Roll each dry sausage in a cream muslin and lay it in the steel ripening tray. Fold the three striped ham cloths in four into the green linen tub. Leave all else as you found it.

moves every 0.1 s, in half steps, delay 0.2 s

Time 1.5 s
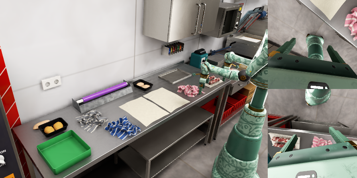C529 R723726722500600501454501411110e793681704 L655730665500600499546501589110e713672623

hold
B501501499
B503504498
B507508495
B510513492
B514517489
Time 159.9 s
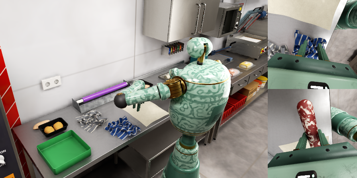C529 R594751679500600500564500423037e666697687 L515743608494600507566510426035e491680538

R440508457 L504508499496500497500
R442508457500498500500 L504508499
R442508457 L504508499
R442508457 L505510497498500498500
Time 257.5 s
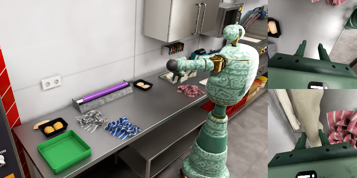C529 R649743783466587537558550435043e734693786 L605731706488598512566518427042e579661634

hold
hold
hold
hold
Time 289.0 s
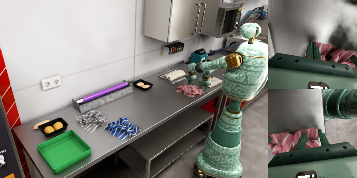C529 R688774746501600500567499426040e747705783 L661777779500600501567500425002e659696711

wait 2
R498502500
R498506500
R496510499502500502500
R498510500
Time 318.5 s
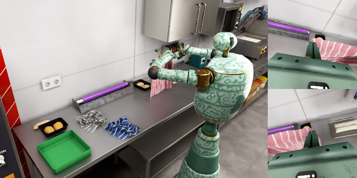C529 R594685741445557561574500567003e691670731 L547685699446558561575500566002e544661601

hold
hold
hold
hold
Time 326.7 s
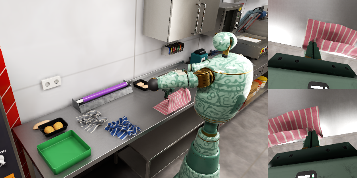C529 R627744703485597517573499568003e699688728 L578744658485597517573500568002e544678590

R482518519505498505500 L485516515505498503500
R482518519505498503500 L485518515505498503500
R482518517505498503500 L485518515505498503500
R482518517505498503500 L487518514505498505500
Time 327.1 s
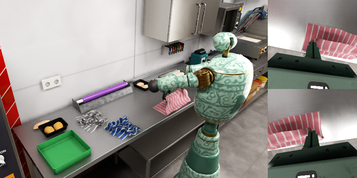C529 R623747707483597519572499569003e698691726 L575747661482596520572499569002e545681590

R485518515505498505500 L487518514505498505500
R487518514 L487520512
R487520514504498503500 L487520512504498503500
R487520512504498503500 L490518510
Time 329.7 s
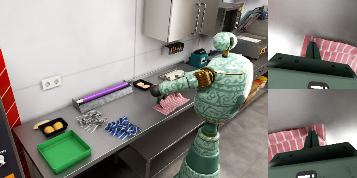C529 R612765718476593528571498570003e694700720 L565765671475593528571498571002e550691593

R494518507 L492518507
R495518505498500500500 L494518507500500500500
R495518503 L495518505498500498500
R497518504496500497500 L495518503496500497500
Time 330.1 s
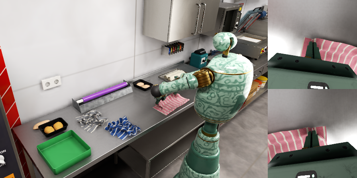C529 R611769719475593528571498570003e693701719 L563769672475593527571499570002e551693594

R498518502 L498516502
R498514502498500498500 L500514502498500498500
R500508502
hold
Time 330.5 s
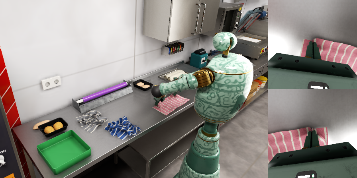C529 R610772720476594526572499570003e691702718 L562773673476594526571499570002e552694595

hold
hold
R503500496 L503500496
L506500493
R503500495 L508500489
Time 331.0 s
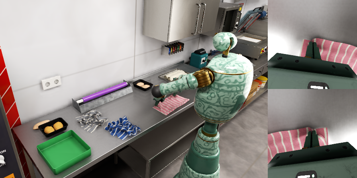C529 R610774720477594526571499570003e691702718 L562774673477594526571498570002e553695596

R505500495500500500511 L508500491500500500512
R506502499 L502502492
R507500504500500500519 L497500493500500500510
R507500508 L493500492
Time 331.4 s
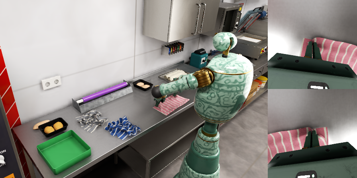C529 R611774720477594526572499570005e691703718 L563774672477594526571499570014e552695595

R509498508 L491498492
R512500511 L488498489
R516498513 L484498487
R519498516 L483498484
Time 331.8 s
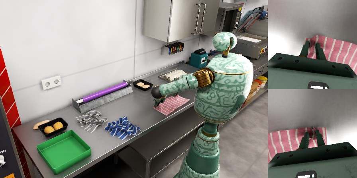C529 R612774721477594526572499570024e693702718 L562774670477594526571499570024e552695593

R523498519 L479498481
R526496522 L480496479
R530494525 L480494479
R528484524 L480484479
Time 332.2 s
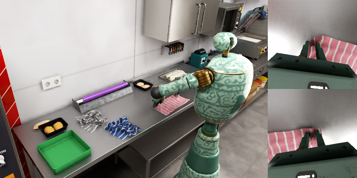C529 R615774724477594526572499570024e696701720 L559774668477594526571499570024e550694589

R524472521 L479472481
R518456512 L485456485e483468482
R513444505 L495444487
R510434500 L502434490
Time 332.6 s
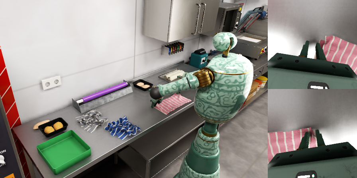C529 R621771729477594526572499570024e702699723 L554771663477594526571499570024e548691584

R507436495 L506436493
R503456496 L503458496
L500484498
hold
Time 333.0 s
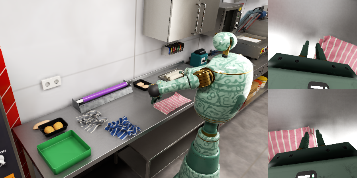C529 R623758729477594526572499570024e706693726 L554758661477594526571498570024e545684581

hold
hold
B501506500
B502518500
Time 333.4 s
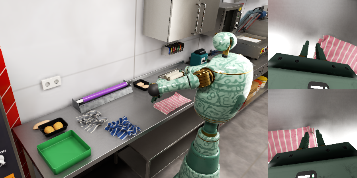C529 R623757729477594526572499570024e706692726 L554757661477594526571499570024e545683581

B503530500
R493498492500500498500 B504540500
B505548500
B505552500
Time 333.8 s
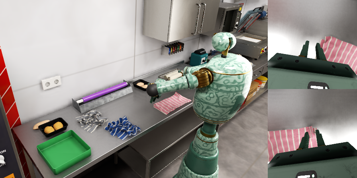C529 R621757727476594525572499570024e701692723 L551756659476594525571499570024e539683577

B505551500
B505547500
B505541500
R502500502 B504531500
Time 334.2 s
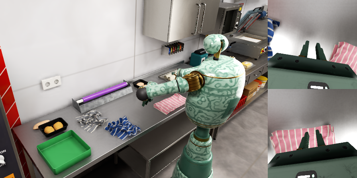C529 R604756714477594525572498570024e684692710 L534757646477594526571499570024e523683565

B502519500
hold
hold
hold
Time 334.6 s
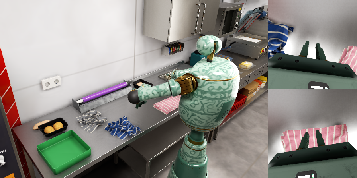C529 R590756705478594526572498570024e673692702 L520757637477594526571498570024e512683557

hold
hold
hold
hold
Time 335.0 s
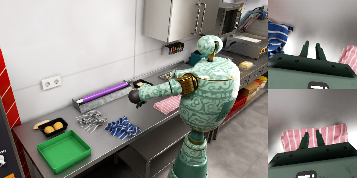C529 R591757705477594525572499570024e673692702 L521756637477594525571499570024e512683557

hold
R496500497498500498500 L516500499498500498500
R491500492495500497503 L533500497495502497503
R490500490495502495500 L546500495493502494500
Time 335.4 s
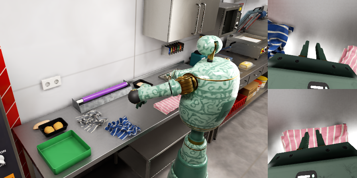C529 R590757705477594525572498570024e673692702 L521757637477594526571499570024e512683557

R490500488493502494500 L551500499493502494500
R489500485493502494500 L553502499493500494500
R485500485493502494503 L557502500493502494503
R483500482493502494500 L557502502491502492500
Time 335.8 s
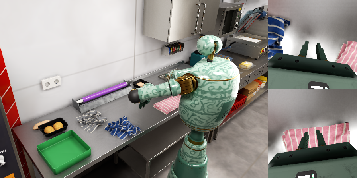C529 R589757703481596522572499569027e669692702 L529757636480595522572499569027e512684560

R481502482491502492500 L559502502491502492500
R482504480491502492500 L560502504491502492500
R480504477491502492504 L562502507489502492504
R481502476491502494500 L561504511489502492500
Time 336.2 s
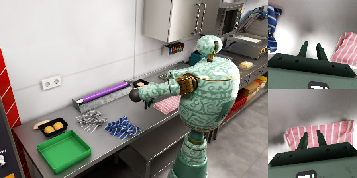C529 R585757700485597517573499568030e663692701 L541757637485597517573499569030e514686566

R479502475489502494500 L561504513491502492500
R477504475489502492500 L558504516491502492500
R475504474491502492503 L557504518491502492503
R475506472493500494500 L553506519493502494500
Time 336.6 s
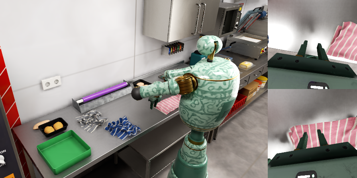C529 R581758695491599510574500567034e656692700 L553758639491599510574500567034e517688575

R475510472495500495500 L553510521495500495500
R476514470496500497500 L552514523495500495500
R474516470496500497500 L550516523
R474518468496500497500 L546518522496500497500
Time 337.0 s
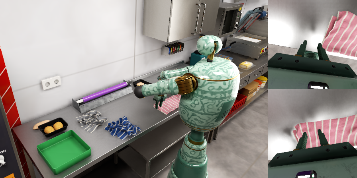C529 R575760690496600505575500567037e648693696 L565760643495600505574500567037e522690585

R474520468496500497503 L542520523496500497503
R476520468496500497500 L540522523497500495500
R477520473 L538520522
R479518473498500498500 L534518521498500498500
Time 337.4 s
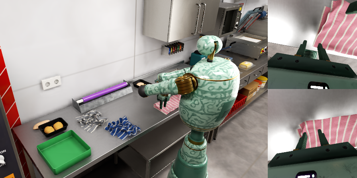C529 R570764683498600502575500567040e641695692 L574764648497600502574501567040e529693593

R483516476 L529516518498500498500
R489508483498500500500 L518510512498500498500
hold
R500500500
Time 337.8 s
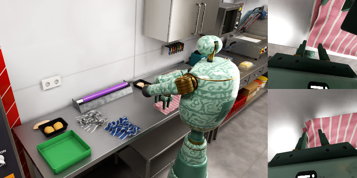C529 R566768678500600501575500566040e635697687 L581768652500600500574500567040e536696598

hold
hold
R502504500 L500504500
R502510500 L500510500
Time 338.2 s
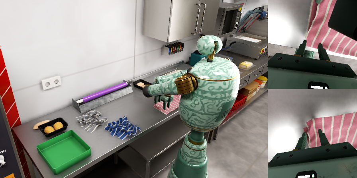C529 R565768677500600500575500567040e635697686 L582768653500600500574500567040e537696599

R504516503 L500516498
R504516503 L500516498
R504518503 L500518498
R504516501 L500516498
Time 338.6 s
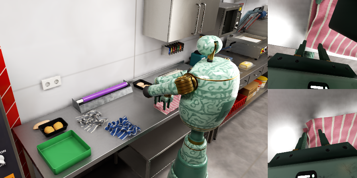C529 R565770678500600500575500566040e635698685 L582770653500600500574500567040e537697599

R504516501 L500516498
R504514501 L500512498502500500500
R502508500 L500508498
L500502500
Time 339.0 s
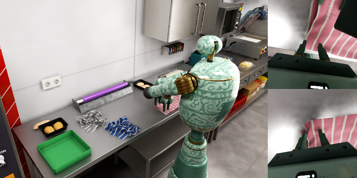C529 R566774678500600500575500566040e635700685 L582773653500600500574500567040e538699598

hold
hold
R500500500
R500502500 L500502498
R500506498 L500506498
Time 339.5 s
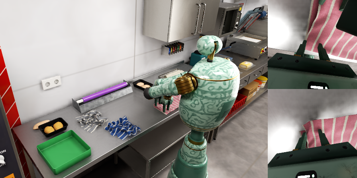C529 R566775678500600500575500566040e635700684 L582775653500600500574500567040e539700598

R500506498 L500508500
R500506500 L500506500
R500506500 L500506500
R500508498 L500508498
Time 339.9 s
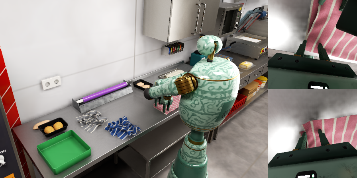C529 R566776678500600500575500566040e635701684 L582776653500600500574500567040e539700597

R500508498 L502508498
L502508498
hold
R502508500500500500493 L500508498500500500493
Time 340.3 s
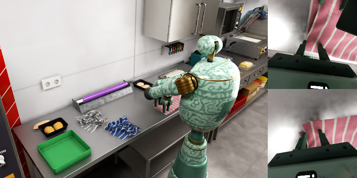C529 R566777678500600500575500567040e635701683 L582777653500600501574500567040e539701597

L500506498
R502506500
L502506500
R502506500498500498496 L502506500500500498496
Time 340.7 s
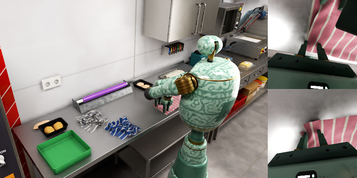C529 R566777678499600500575500567033e635701683 L582777653499600500575500567033e540701598

hold
R502508500500500500494 L500506498500500498494
hold
R504506501500500500495 L502506500500500500495
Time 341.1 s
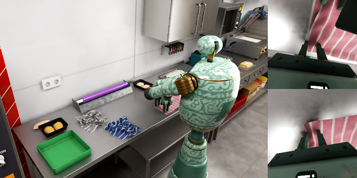C529 R566777678500600500575500567024e635701683 L582777653499600500575500567024e540701598

hold
R502508500500500498494 L500506498500500500495
L500506498
R502506500500500500495 L500506498500500498495
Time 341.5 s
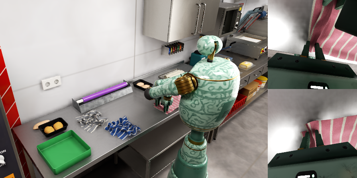C529 R566777678499600500574500567014e635701683 L582777653499600500575500567015e540701598

hold
R504508503500500500497 L502506500500500500497
hold
L500508498
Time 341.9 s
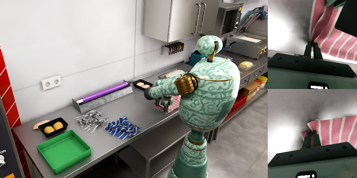C529 R566777678499600500574500567004e635701683 L582777653500600501575500566004e539701597

hold
L500506498
hold
R504506501
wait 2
R502508500 L500508498
hold
L500506498
hold
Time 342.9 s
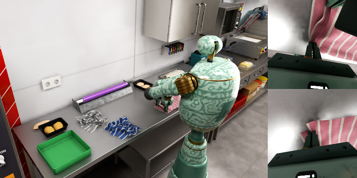C529 R566777678499600500574500567003e635701683 L582777653499600501575500566004e540701598

hold
hold
R502506500 L500508498
hold
L500506498
R502508500
hold
hold
L500508498
R502506500
hold
L500506498
R502508500
hold
hold
hold
L500508498
R502506500
hold
L500506498
R502508500
hold
hold
L500508498
hold
hold
R502506500 L500506498
hold
hold
R502508500 L500508498
hold
L500506498
hold
hold
hold
R502506500 L500508498
hold
hold
R502508500 L500506498
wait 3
L500508498
hold
hold
R502502500
R504502501498502498509
R504500503
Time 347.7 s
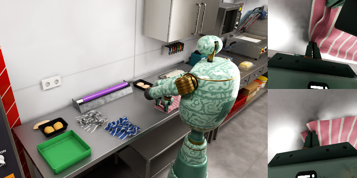C529 R566777678499600500574500567003e635701683 L582777653499600501575500566004e540701598

R502498500498500498508
R500494500
R498490498500500500510
R495488497
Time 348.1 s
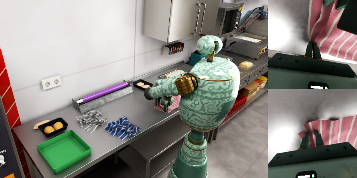C529 R567777678501600499575500567020e635701683 L582777653499600501575500566004e540701598

R493490494500500500511
R489492492
R489496492
R491498492
